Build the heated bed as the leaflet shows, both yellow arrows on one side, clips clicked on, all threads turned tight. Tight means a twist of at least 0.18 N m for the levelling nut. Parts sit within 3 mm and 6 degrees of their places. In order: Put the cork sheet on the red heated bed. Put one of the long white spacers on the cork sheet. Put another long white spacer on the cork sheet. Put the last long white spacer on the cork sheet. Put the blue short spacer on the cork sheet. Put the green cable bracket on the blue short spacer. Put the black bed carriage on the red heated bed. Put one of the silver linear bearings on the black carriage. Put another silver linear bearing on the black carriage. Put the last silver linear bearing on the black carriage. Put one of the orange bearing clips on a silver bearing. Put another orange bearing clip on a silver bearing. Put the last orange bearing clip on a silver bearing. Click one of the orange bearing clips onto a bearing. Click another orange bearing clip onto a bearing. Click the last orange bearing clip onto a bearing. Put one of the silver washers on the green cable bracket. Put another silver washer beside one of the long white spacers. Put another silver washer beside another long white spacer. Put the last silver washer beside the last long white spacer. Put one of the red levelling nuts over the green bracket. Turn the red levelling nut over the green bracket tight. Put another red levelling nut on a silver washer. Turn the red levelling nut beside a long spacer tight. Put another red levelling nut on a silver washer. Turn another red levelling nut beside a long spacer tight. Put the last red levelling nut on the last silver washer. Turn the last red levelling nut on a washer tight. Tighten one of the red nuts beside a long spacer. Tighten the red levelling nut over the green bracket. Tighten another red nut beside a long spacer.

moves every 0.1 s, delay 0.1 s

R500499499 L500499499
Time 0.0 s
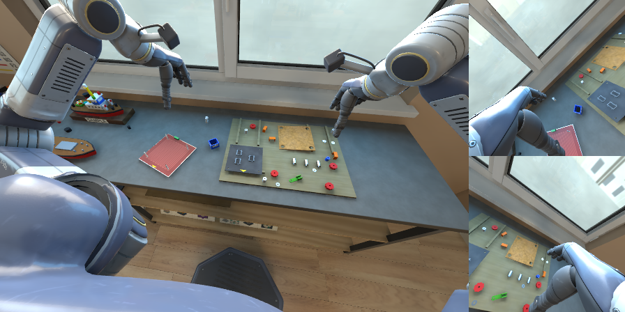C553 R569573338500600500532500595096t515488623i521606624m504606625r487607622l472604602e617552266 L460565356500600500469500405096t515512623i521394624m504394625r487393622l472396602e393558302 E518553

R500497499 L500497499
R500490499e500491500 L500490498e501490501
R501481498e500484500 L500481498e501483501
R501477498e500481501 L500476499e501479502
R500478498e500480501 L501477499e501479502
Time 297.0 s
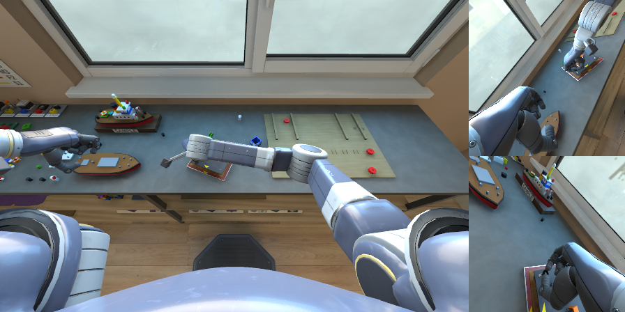C558 R457645340499600502450497586002t518533606i519558608m507544565r490541558l478541553e550599306 L395599310501600500452500412021t517478607i517428608m506457574r490460566l479461560e384592226 E500557

R501506499
R501504499
R501503500
R501503499
R501503499
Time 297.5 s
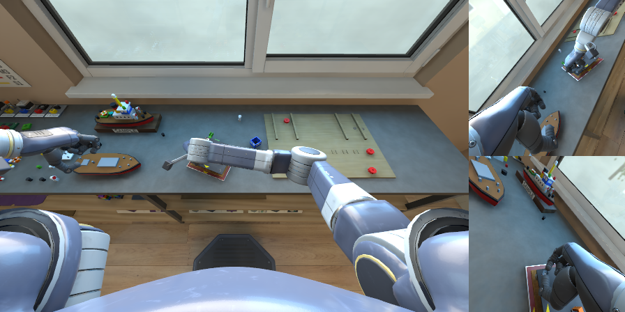C558 R457648340499600503450497586002t518533607i519557607m507544565r490542557l478541552e550600306 L395599310501600500452500412021t517478607i517428608m506457574r490460566l479461560e384592226 E500557

R501503499
hold
hold
hold
R501501498
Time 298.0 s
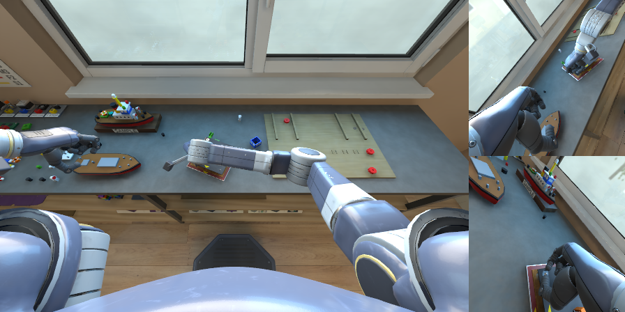C558 R457649340499600503450497586002t518533607i519557607m507544565r490542557l478541552e550600305 L395599310501600500452500412021t517478607i517428608m506457574r490460566l479461560e384592226 E500557

R501502499t500503498i500497499
R501502499t500501500i500499500
Rt500499500i500501500
Rt500497500i500502500
R501499499t500496500i500504500
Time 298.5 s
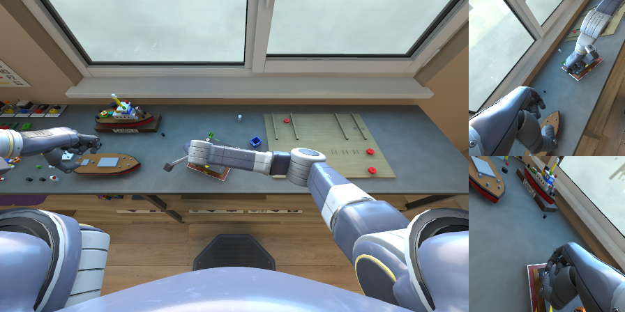C558 R457650340499600503450497586003t518533607i519557608m507544565r490542557l478541552e550601305 L395599310501600500452500412021t517478607i517428608m506457574r490460566l479461560e384592226 E500557

Ri499506500m500500503r500500502l500500502
Rm500500506l500499504
Rt500500499m500500506r500498506l500499503
Rm500500506r500499505
Rr500500503l500500502
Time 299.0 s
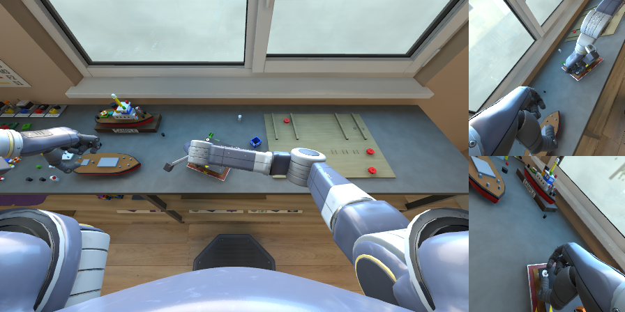C558 R457650340499600503450497586009t518529607i518564607m507544570r490541560l478540556e550601305 L395599310501600500452500412021t517478607i517428608m506457574r490460566l479461560e384592226 E500557

Rr500500502
Rr500500502
Rl501500502
R501498499r500500502
R501490499e500494505
R501481499l500499501e500490507
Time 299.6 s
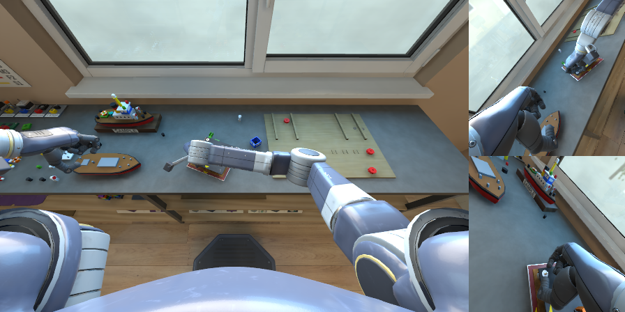C558 R457650340499600503450497586009t518530606i518564608m507544574r490541566l479540559e550601305 L395599310501600500452500412021t517478607i517428608m506457574r490460566l479461560e384592226 E500557

R501472499e499489507
R501467499e498487508
R501469499
R501474499
R501485499l501500500
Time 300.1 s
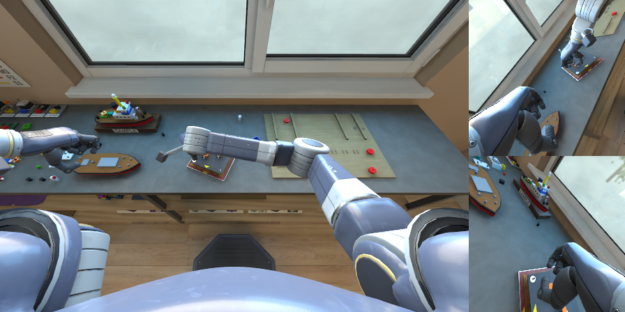C558 R457633340499600503450497586009t518530606i518564608m507544574r490541566l478539560e550594310 L395599310501600500452500412021t517478607i517428608m506457574r490460566l479461560e384592226 E500557

hold
hold
hold
B500497500
B500490500
B500478500
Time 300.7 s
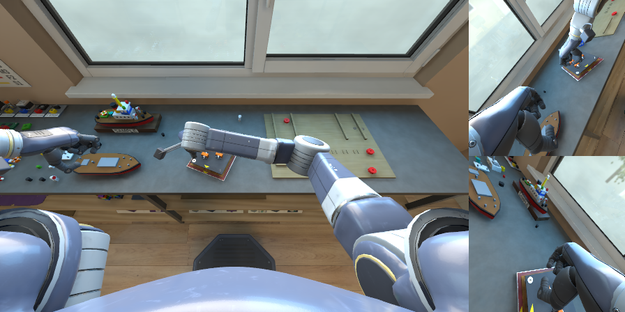C558 R458632340499600503450497586009t518530606i518564608m507544574r490541566l479539560e551593310 L395600310501600500452500412021t517478607i517428608m506457574r490460566l479461560e386592226 E500557

B500466500
B500456501
B501448501
B501442500
B500438500
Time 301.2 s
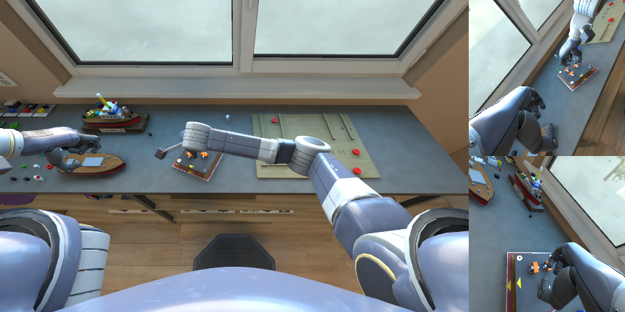C558 R458632340499600503450497586009t518530606i518564608m507544574r490541566l479539560e551594310 L396599310500600500452500412021t517478607i517428608m506457574r490460566l479461560e384591226 E500557

B500436500
B500435501
B500437501
B500441500
B501448500
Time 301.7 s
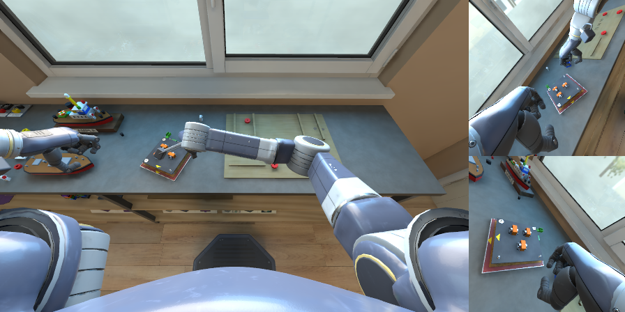C558 R457632340499600503450497586009t518530606i518564608m507544574r490541566l479539560e549593310 L395599310500600500452500412021t517478607i517428608m506457574r490460566l479461560e384592226 E500557

B501456500
B500465500
B500476500
B500488501
hold
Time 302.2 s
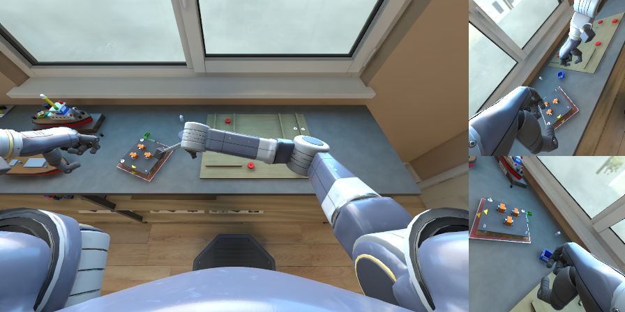C558 R456632340499600503450497586009t518530606i518564608m507544574r490541566l479539560e548593310 L394599310500600500452500412021t517478607i517428608m506457574r490460566l479461560e383592226 E500557

hold
hold
hold
hold
R513499503500502500500
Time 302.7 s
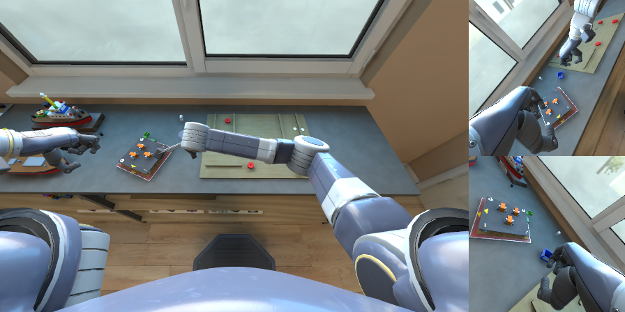C558 R457632340499600503450497586009t518530606i518564608m507544574r490541566l479539560e550593310 L395599310501600500452500412021t517478607i517428608m506457574r490460566l479461560e384592226 E500557

R523500508500504500500t499498500i499503500
R534500514500505500500
R543499517500506500500t500498500e533504495
R548499518500506500500e537503493 L501499499
R549500518500505500500e536504491
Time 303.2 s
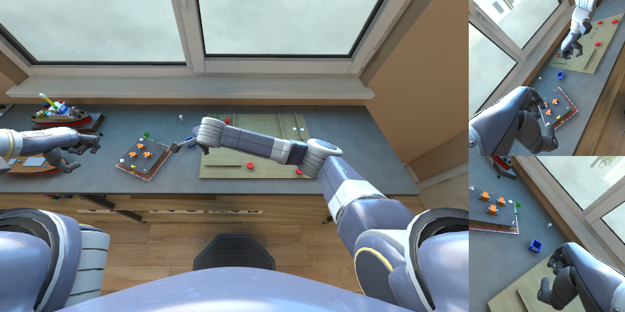C558 R471632346499600503456497590012t517528606i517567608m507544574r490541566l479539560e560596308 L395599310501600500452500412021t517478607i517428608m506457574r490460566l479461560e384592226 E500557

R548500519500505500500e534504489
R547499519500505500500e531503488
R547499519500505500500e530501487
R548499518500505500500e528501486
R548499518500506500500e526500486
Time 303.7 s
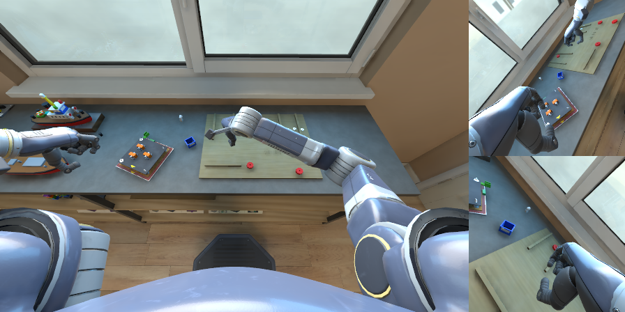C558 R497632357499600503465497594013t517527606i517567608m507544574r490541566l479539560e579597302 L395599310501600500452500412021t517478607i517428608m506457574r490460566l479461560e384592226 E500557

R548500519499506500500
R548500519500505500500
R548500519500505500500
R548500519500505500500e519496489
R548499519500505500500e518494490
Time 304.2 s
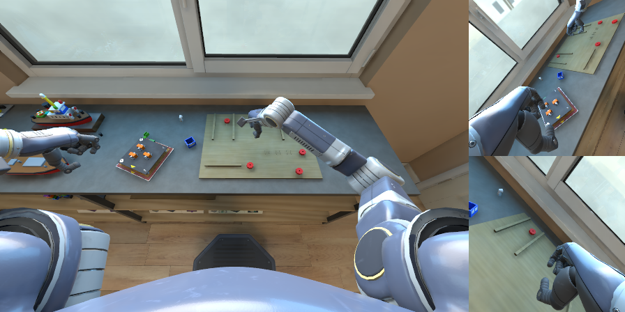C558 R525633369499600502476498597013t517527606i517567608m507544574r490541566l479539560e594597293 L395599310501600500452500412021t517478607i517428608m506457574r490460566l479461560e384592226 E500557

R548499518500506500500e515495491
R548499519500506500500e512495492
R548499519500505500500e511494494
R548499519500505500500e509494495
R548499519500505500500e508493497
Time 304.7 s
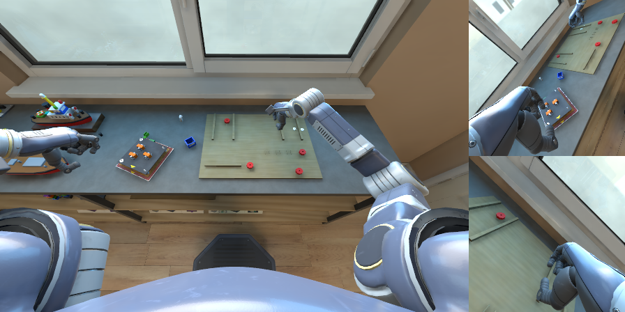C558 R549633379499600502485498599013t517527606i517567608m507544574r490541566l479539560e599595289 L395599310501600500452500412021t517478607i517428608m506457574r490460566l479461560e384592226 E500557

R547501518500505500500e506493499
R545507517501506500500e503496500
R541515516501506500500e500500500
R528526510500505500500e496505501
R513532505500505500500
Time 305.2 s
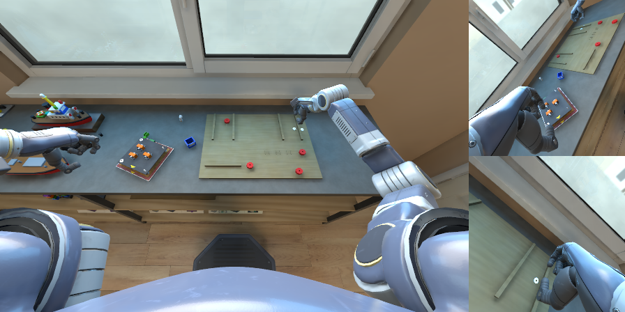C558 R575637390499600502496498600013t517527606i517567608m507544574r490541566l479539560e601593288 L395599310500600500452500412021t517478607i517428608m506457574r490460566l479461560e384592226 E500557

R504528501
R501519499
R500509499500501499500
hold
hold
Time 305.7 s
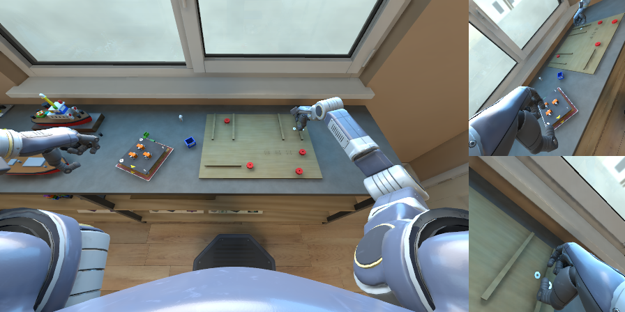C558 R577648390500600502500498600013t517527606i517567608m507544574r490541566l479539560e599596288 L395599310500600500452500412021t517478607i517428608m506457574r490460566l479461560e384592226 E500557

hold
hold
hold
R499499499
hold
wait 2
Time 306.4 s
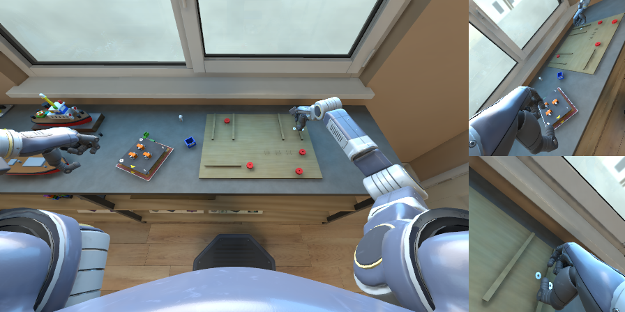C558 R577648390500600502500498600013t517527606i517567608m507544574r490541566l479539560e599596288 L395599310500600500452500412021t517478607i517428608m506457574r490460566l479461560e384592226 E500557

R500510499501500500500
R499519498
R499520498
R500515499
R500508500
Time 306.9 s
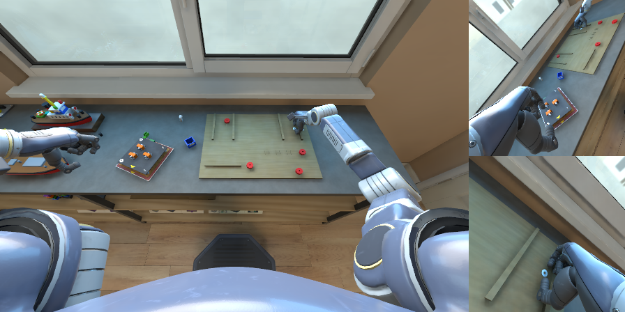C558 R576656390500600502500498600013t517527606i517567608m507544574r490541566l479539560e597600287 L395599310500600500452500412021t517478607i517428608m506457574r490460566l479461560e384592226 E500557

hold
hold
Rt500504501i500496501
hold
Rt500504500i501495500
Rt500503500i501495500
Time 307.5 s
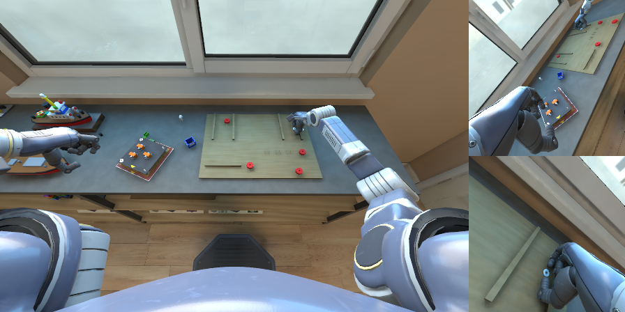C558 R576656391500600503500497600008t517530607i518564608m507544574r490541566l479539560e597600287 L395599310501600500452500412021t517478607i517428608m506457574r490460566l479461560e384592226 E500557

Ri501495500
Ri500495500
Rt500502500i500495500
Rt500503500i500495500
Rt500500499i500499499r500500499
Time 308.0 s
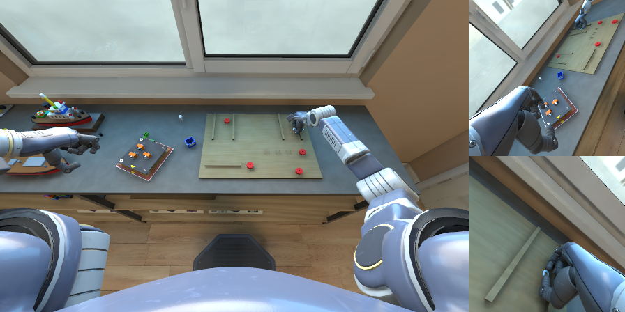C558 R576656391500600503500497600003t517533606i518558608m507544574r490541566l479539560e597600287 L395599310501600500452500412021t517478607i517428608m506457574r490460566l479461560e384592226 E500557

Rt501503498i501497498m500500498r500500497l500501498
Rm500500497l501500497
Rt501504499i501496499m500500497r500500497
Rm500500497r500500497l500500498
Rm500500497r500500497l500500498
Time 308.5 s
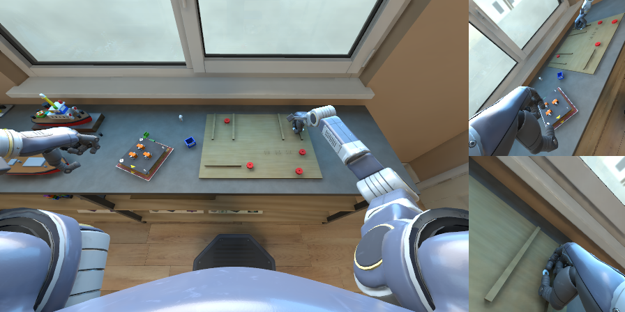C558 R576656391500600503500497600002t518533606i519558608m507544571r490540563l479539557e597600287 L395599310500600500452500412021t517478607i517428608m506457574r490460566l479461560e384592226 E500557

hold
Rt500503498i500496498m500500497r500500497l501501498
R500497498
R500493498m500500497r500501498l500501498
R501490499
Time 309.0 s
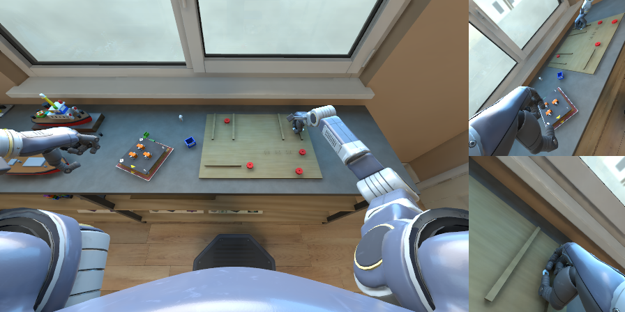C558 R576656390500600502500498600002t518533607i518558608m507544566r490540559l479540554e597599287 L395599310500600500452500412021t517478607i517428608m506457574r490460566l479461560e384592226 E500557

R501489499e504493502
R500483500m500501499r499501499l500501499
R501477499
R501469499
R500462499
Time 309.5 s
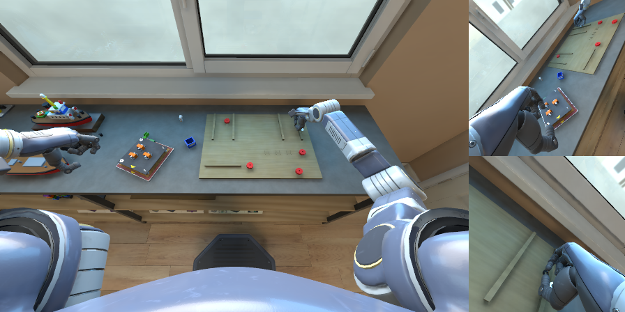C558 R576647390500600502500498600003t518533607i518558608m507545564r490542558l478541552e600596287 L395599310500600500452500412021t517478607i517428608m506457574r490460566l479461560e384592226 E500557

R500464499
R500471499e507486504
R500483499
hold
hold
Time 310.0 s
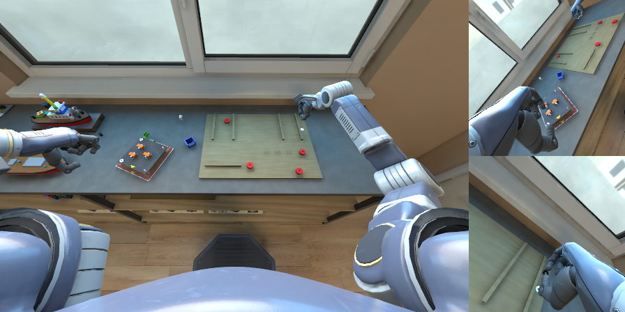C558 R576632390500600502500498600003t518533607i518558608m507545564r490542558l478541552e603590289 L395599310500600500452500412021t517478607i517428608m506457574r490460566l479461560e384592226 E500557

hold
hold
B500502500
B500509500
B499523500
B499538499
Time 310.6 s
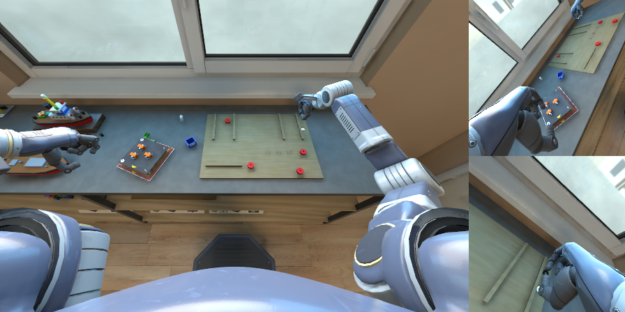C558 R575633390499600502500498600003t518533607i518558608m507545564r490542558l478541552e602590289 L394599310500600500452500412021t517478607i517428608m506457574r490460566l479461560e383592226 E500557

B499548499
B498552499
B498549500
B499540499
B500526499
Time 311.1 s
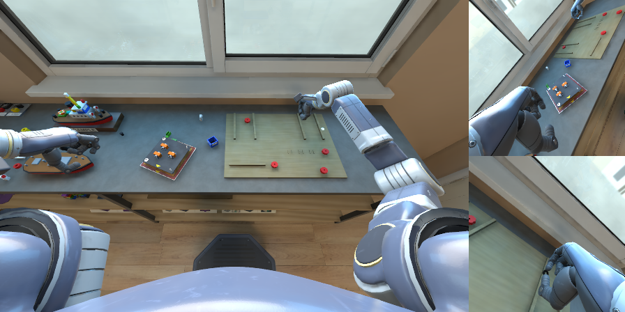C558 R577632390501600502500498600003t518533607i518558608m507545564r490542558l478541552e605590289 L395600310501600500452501412021t517478607i517428608m506457574r490460566l479461560e386592226 E500557

B500511500
hold
hold
hold
R497498499500499500500t499503498i501495497r500501499
